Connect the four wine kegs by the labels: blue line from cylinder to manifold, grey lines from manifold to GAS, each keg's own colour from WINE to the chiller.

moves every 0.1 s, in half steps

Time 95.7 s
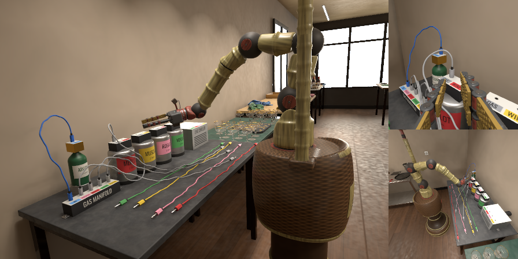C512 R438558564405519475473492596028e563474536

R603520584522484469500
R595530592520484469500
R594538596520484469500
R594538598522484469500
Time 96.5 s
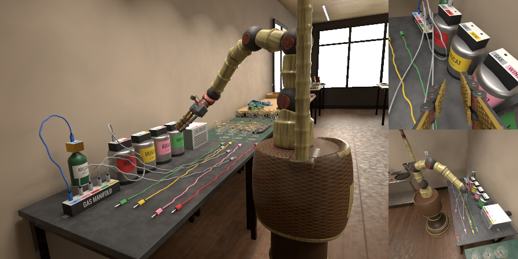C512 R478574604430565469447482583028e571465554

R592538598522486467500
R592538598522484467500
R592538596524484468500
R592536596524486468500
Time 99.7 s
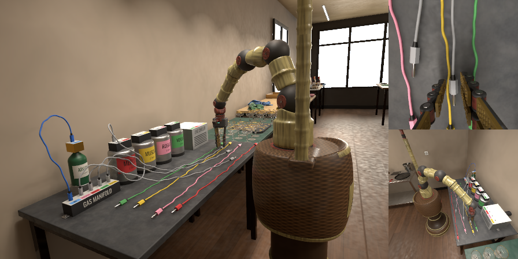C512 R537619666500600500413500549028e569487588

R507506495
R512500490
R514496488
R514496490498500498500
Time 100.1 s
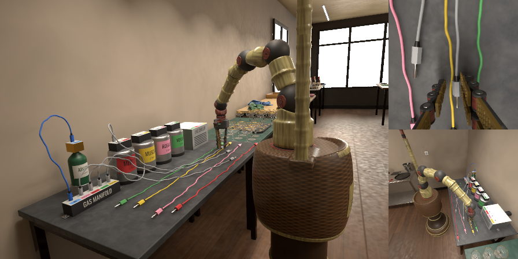C512 R539620665500600500413500549028e570487587

R503498496492500486500
R494500501486500477500
R491506503488500476500
R494506501491500482500
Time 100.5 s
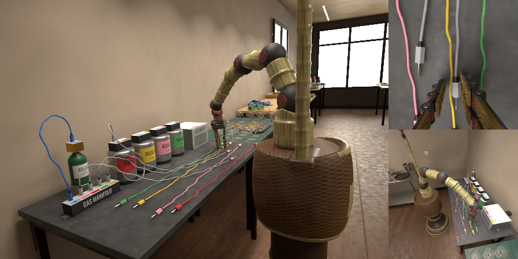C512 R539621666513599493414515548028e564492591

R492500501496500491500
R487496504
R482494507
R480496509
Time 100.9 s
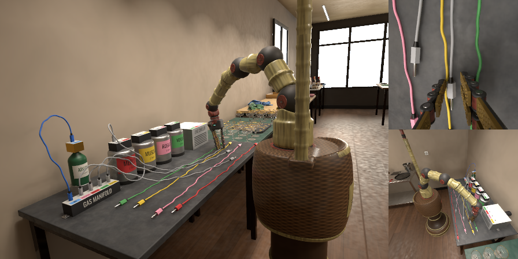C512 R536622667517598491414519548028e561495593

R480498509
R482498507502500502497
R491500504504500509500
R500502498509500516500
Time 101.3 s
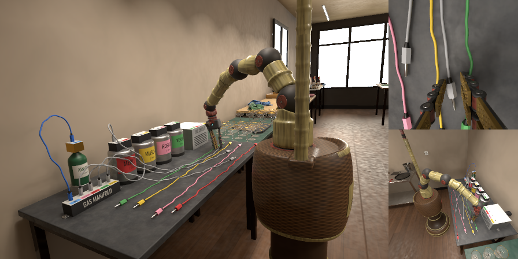C512 R532622669515598491414517548028e560497594

R505504495514500523500
R505504497514500525500
R502504498509500518474
hold
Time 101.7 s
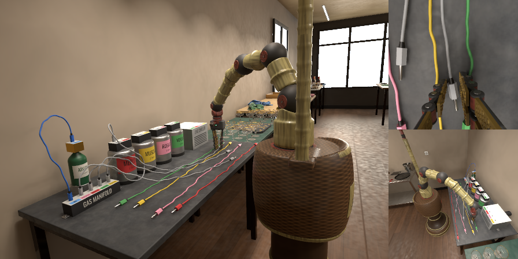C512 R533623669500600500413500549021e566491590

R500498498
hold
hold
hold
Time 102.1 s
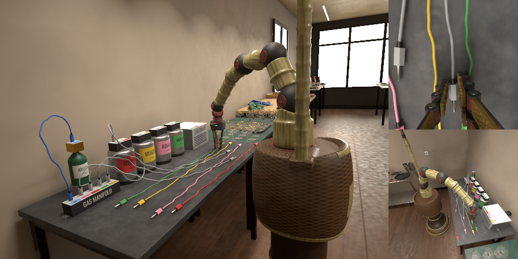C512 R533623669500600500413500549016e566491590

hold
hold
hold
R503468492500502502500
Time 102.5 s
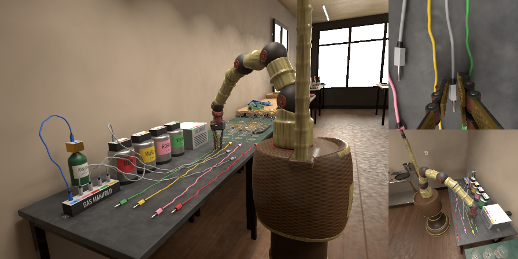C512 R533623669500600500413500549016e566491590

R502436486497504508500
R491402472491510519500
R476390455483514525500
R452392440480518531500
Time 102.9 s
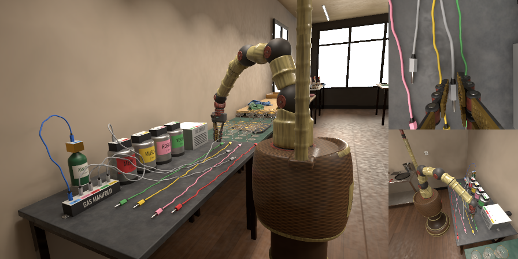C512 R531606663488599495417493555016e571479584

R432406429478518533500
R415424422477518535500
R407432418477518535500
R407436416477520535500
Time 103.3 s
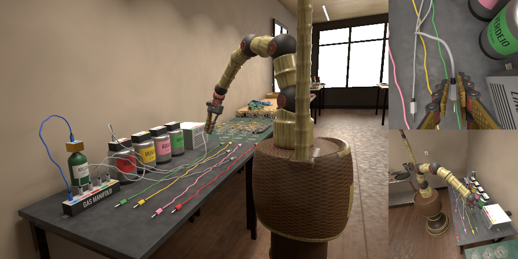C512 R514589648464592484428483567016e573469576

R407434416477520537500
R407436416479518537500
R407436416479518535500
R405436416479520535500
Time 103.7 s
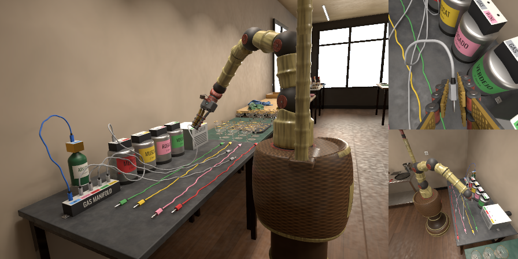C512 R495576630440577479443478579016e573463567

R405436416479520535500
R407436418479518535500
R409436418479518537500
R409436417477518537500
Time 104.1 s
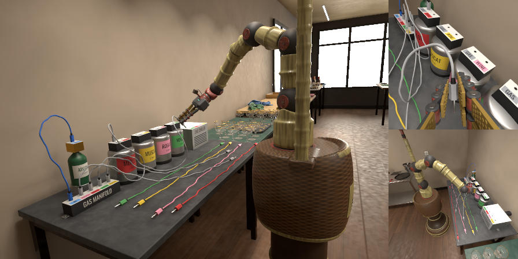C512 R475563614421557479461478589016e572459557

R407436416479518535500
R407434418479520535500
R407436418479520535500
R402442423479518535500
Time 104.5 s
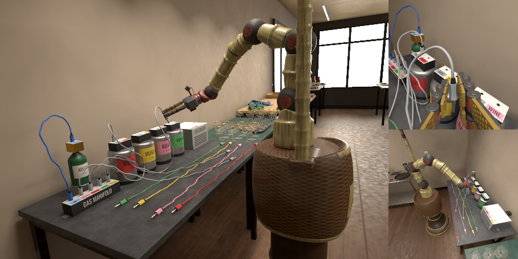C512 R455550597407533485479484596016e570459546

R394452432479518535500
R383468452479520535500
R377488472480520533500
R390516488485514526500
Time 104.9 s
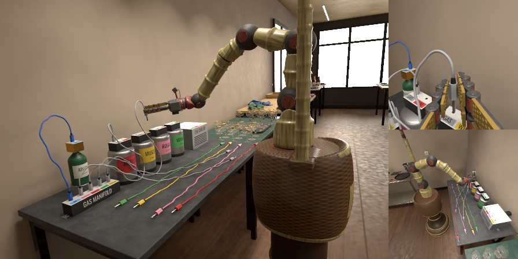C512 R430543586400509495495496600016e559466542

R416538495491510519500
R454546498
R484544499
R500534500500502502500
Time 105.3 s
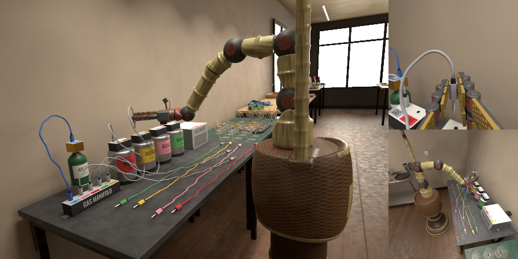C512 R417553586400500499499499600016e548477545

R504526499
R502514498
hold
Re516536491
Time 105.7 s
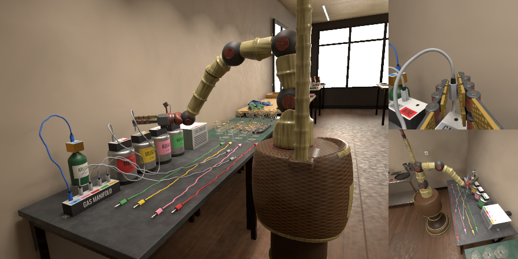C512 R417557586400500500500500600016e547480546

hold
R504496501
hold
hold
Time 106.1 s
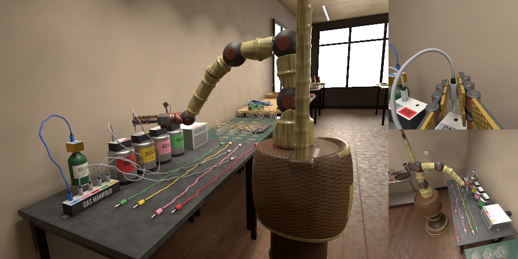C512 R417557586400500500500499600016e547481545

R501508504
R503520507
R503526505
R504520503
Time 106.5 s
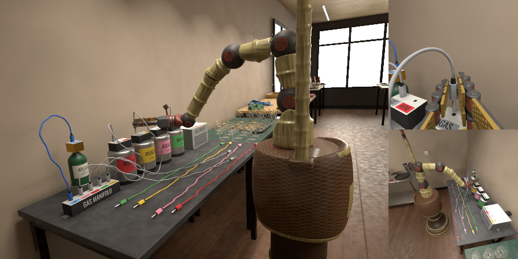C512 R417561587400500500500500600016e546484547

R504516501
R504520501
R502522500
R502524500498500498500
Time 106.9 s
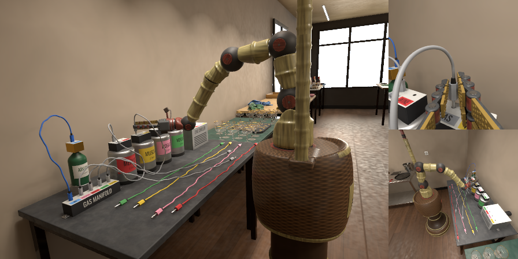C512 R417564587400499500500499600016e544486548

R502536498499500496500
R504542499497500493500
R504552499498502489500
R505562497497502485500
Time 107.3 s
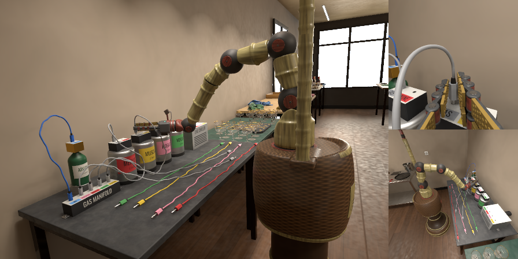C512 R417566587400498499499499600016e543489549

R507572497
R507560497496500487500
R507560497
R507558497
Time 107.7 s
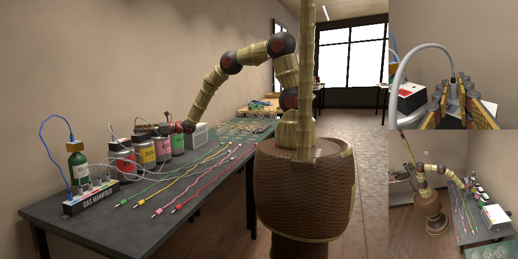C512 R417569586400499499499499600016e542490550

R504540499496500489500
R502518500497500493500
R502506500496500497500
R502498500498500500510
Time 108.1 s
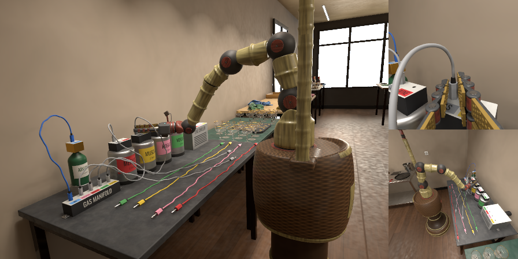C512 R417569587400500499499499600015e543490549

R502496502498502500508
hold
hold
hold
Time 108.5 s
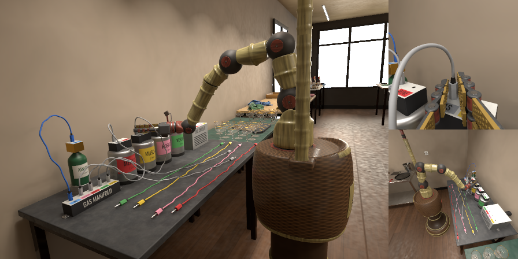C512 R417569587400500500500500600019e543489549

R502496500
Re516528489
hold
hold
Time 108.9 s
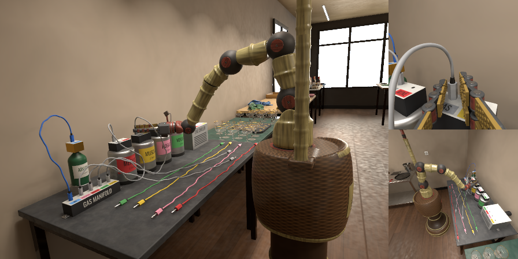C512 R417569587400500500500500600024e544489548

hold
hold
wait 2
R504496501
R506496501
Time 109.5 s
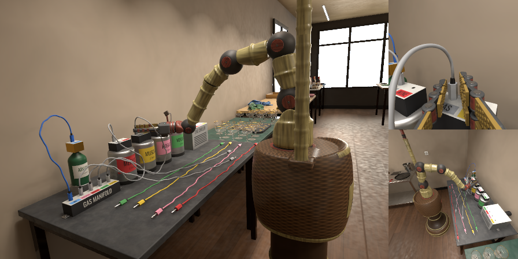C512 R417569587400500500500500600024e544489548

hold
Re511526496
Re511526496
Re506520499
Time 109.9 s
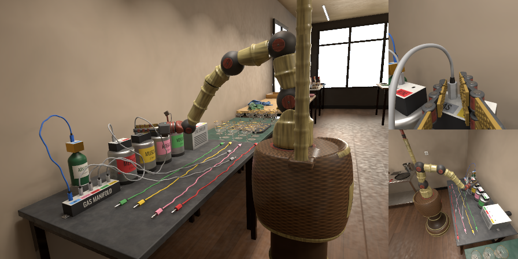C512 R418569587400500500500500600024e545491548

hold
Re502514502
R516492501
R543482500
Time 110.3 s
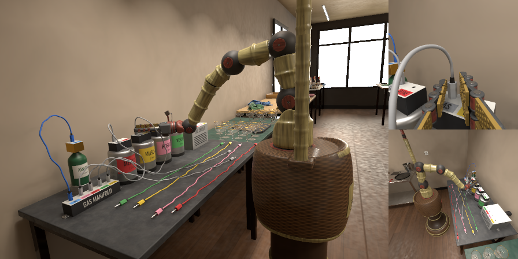C512 R419568587400500500500500600024e546490547

R575470499
R602460500
R617458503506494491504
R623462504513486472500
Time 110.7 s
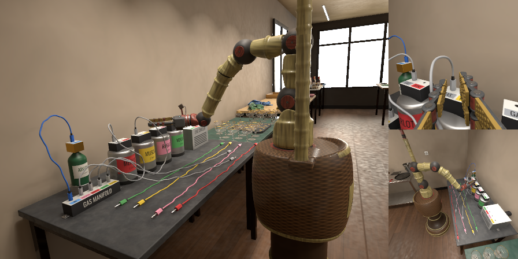C512 R441561587400505498498497600024e559479545

R626470509517482460500
R630484513518480455500
R631500518519478453500
R630512522521478453500
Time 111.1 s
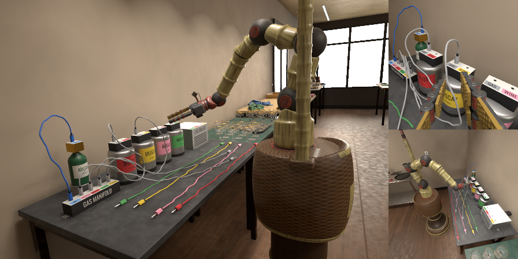C512 R469559590408537487481487597028e576461540

R630524524521480453500
R628532525521480453500
R625540527519480453500
R623550526519480453500
